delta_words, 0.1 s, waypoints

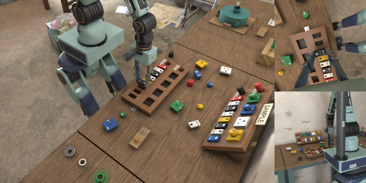R 34 692 711, 0 100 -1, -79 1 61, 45. Base. Camera 777, 1 74 68, 100 -2 0

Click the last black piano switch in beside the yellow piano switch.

R left 1 down 1 away 4 tipaway 1 close 11 B500500500
